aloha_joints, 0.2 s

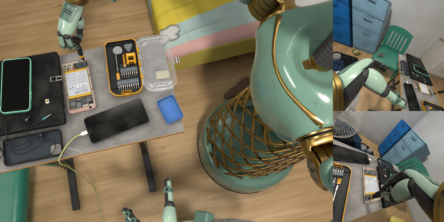R joints 111 45 60 55 -40 -56 -50, 526 -252 114, 7 4 -100, 71 70 8, 5, tips 13 30 104, 20 47 105, 5 48 105. L joints 170 22 -14 119 -109 30 150, 425 165 212, 19 -87 -45, -88 -35 32, 81, tips 13 10 103, 18 -89 104, 3 -89 105. Torso joints 419. Camera 398 200 853, -7 -29 -95, -97 22 0
[2.964, 0.376, -0.248, 2.083, -1.908, 0.530, 2.620, 1.00, 0.013, 0.010, 0.103, 0.018, -0.089, 0.104, 0.003, -0.089, 0.105, 1.932, 0.785, 1.051, 0.952, -0.698, -0.971, -0.874, 0.06, 0.013, 0.030, 0.104, 0.020, 0.047, 0.105, 0.005, 0.048, 0.105, 0.419]

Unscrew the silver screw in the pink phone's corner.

[2.966, 0.375, -0.249, 2.084, -1.908, 0.531, 2.621, 1.00, 0.013, 0.010, 0.103, 0.018, -0.089, 0.104, 0.003, -0.089, 0.105, 1.830, 0.689, 1.142, 0.682, -0.603, -1.185, -1.156, 0.00, 0.013, 0.040, 0.101, 0.018, 0.043, 0.103, 0.005, 0.043, 0.104, 0.418]
